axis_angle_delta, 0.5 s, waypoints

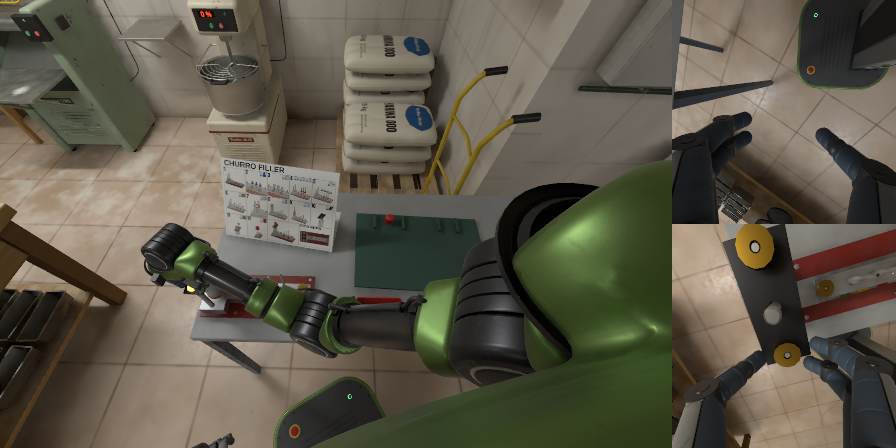R 547 175 1020, -2 -4 -100, -63 -77 5, 43, tips 0 -28 145, 12 36 147, -12 28 147. L 137 218 892, 27 -2 -96, -96 7 -27, 70, tips 0 44 145, 12 -43 147, -12 -43 147. Base. Head -28 54. Camera 94 -32 1732, 51 -27 -81, -47 -88 0

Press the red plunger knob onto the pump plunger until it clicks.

right position: 0.1 -0.2 -0.1; rotation: 0.37 0.92 -0.14 0.1; gripper: 3.9; thumb: 0.0 -0.1 0.0; index: 0.0 -0.8 0.1; middle: 0.0 -0.1 0.0
left position: 0.2 -0.1 0.0; rotation: 0.61 0.78 0.12 0.1; gripper: 7.0; thumb: 0.0 0.0 0.0; index: 0.0 0.0 0.0; middle: 0.0 0.0 0.0
